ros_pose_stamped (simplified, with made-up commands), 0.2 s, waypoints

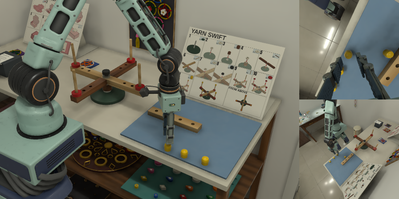R 311 -291 856, 0 -1 -100, 78 62 0, 39. Base. Camera -554 -721 1610, 73 43 -54, 50 -86 0
pose: {position: {x: 0.3114, y: -0.2910, z: 0.8558}, orientation: {x: 0.433, y: 0.901, z: -0.003, w: 0.003}}
gripper: {position: 0.0395}
base: {forward: 0.0000, left: 0.0000, turn_left: 0.000}

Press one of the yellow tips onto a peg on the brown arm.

pose: {position: {x: 0.3122, y: -0.2900, z: 0.8555}, orientation: {x: 0.431, y: 0.903, z: 0.001, w: 0.006}}
base: {forward: -0.0005, left: 0.0003, turn_left: 0.000}
